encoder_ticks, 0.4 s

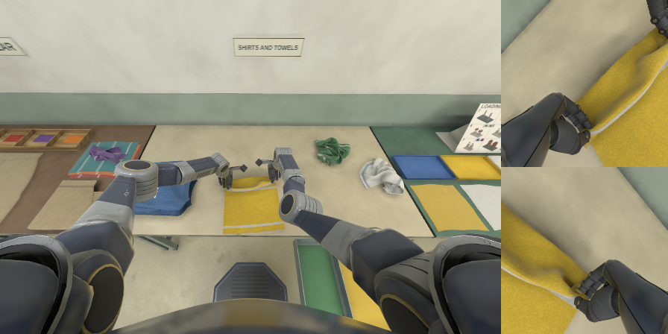R joints -17 47 38 23 -27 -54 -8, 579 -121 852, -41 -6 -91, 90 14 -41, 3, tips 19 39 124, 21 58 126, 4 57 124, -12 52 122, -27 54 110. L joints 15 60 -111 44 70 -45 43, 536 114 855, -41 1 -91, -91 2 41, 0, tips 11 -42 123, 21 -55 124, 4 -57 126, -13 -51 122, -28 -53 109. Torso joints 788. Base. Head 0 54. Camera 109 0 1639, 58 0 -82, 0 -100 0
1856,2585,2477,2310,1735,1437,1960,3,19,39,124,21,58,126,4,57,124,-12,52,122,-27,54,110,2216,2727,787,2545,2846,1541,2541,0,11,-42,123,21,-55,124,4,-57,126,-13,-51,122,-28,-53,109,788,0,0,2048,2048,2667

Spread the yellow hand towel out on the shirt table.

1869,2598,2470,2273,1726,1449,1970,0,17,53,118,20,48,122,4,55,124,-12,51,122,-27,54,110,2203,2716,796,2517,2859,1543,2518,0,17,-54,118,20,-48,122,4,-51,123,-13,-51,122,-28,-53,109,787,0,0,2048,2049,2667
